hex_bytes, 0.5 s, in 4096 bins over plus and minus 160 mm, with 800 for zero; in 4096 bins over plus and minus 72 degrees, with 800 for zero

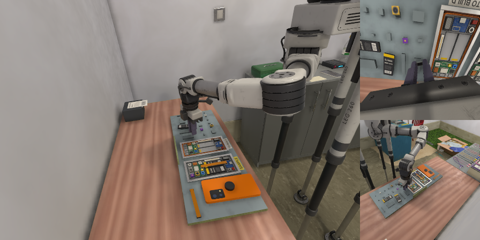R 4 493 688, 0 100 0, 45 0 -89, 15. Base. Camera 544, -6 53 85, 99 11 0

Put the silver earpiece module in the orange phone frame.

559A6780B7F97FF987E66800800800
